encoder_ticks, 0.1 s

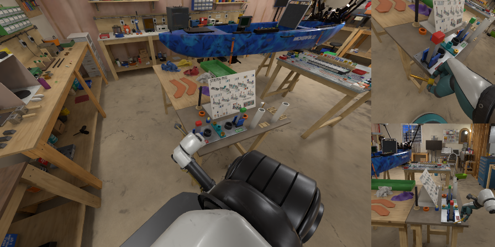R joints -13 8 125 -24 -93 90, 332 -346 936, 32 10 -94, 8 -99 -8, 7, tips 15 31 124, 15 61 126, 7 45 62, -10 43 56, -22 41 51. Torso joints 444. Base. Head -41 47. Camera 50 -56 1546, 51 -45 -73, -66 -75 0
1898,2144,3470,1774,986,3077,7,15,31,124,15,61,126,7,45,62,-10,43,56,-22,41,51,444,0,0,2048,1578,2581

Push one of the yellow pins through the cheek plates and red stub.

1808,2164,3493,1708,982,3261,0,16,42,121,17,50,122,7,44,63,-10,43,55,-21,41,51,444,0,0,2048,1580,2581
